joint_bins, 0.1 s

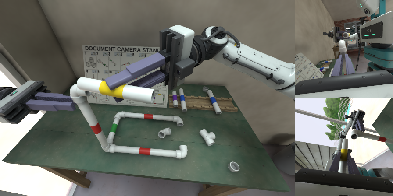R joints 77 49 -66 111 -24 57 22, 331 14 395, -37 92 -14, 11 -11 -99, 26. L joints 77 65 -88 90 -4 80 -100, 406 154 303, -26 -97 0, -97 26 0, 12. Torso joints 384. Base. Head -10 44. Camera 151 -15 537, 71 -12 -69, -17 -98 0

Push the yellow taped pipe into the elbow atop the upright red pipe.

127 123 128 115 126 145 116 0 128 128 128 128 128 128 128 24 128 128 128 128 128 128
